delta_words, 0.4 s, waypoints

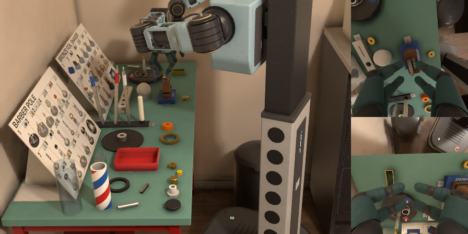R -26 796 2059, 0 100 0, -7 0 -100, 14, tips 19 -15 109, 19 15 109, -19 15 109, -19 -15 109. L -87 776 1878, 0 100 0, 95 0 -30, 21, tips 19 19 131, 19 -18 131, -19 -19 131, -19 19 131. Base. Camera 906, -2 47 88, 100 5 0

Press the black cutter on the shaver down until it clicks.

R right 0 tipaway 0 close 1t500499500i500500500m500500500r500500500 L left 11 away 1 cw 50 open 1t500500500i500500500m500500500r500500500 B500500500
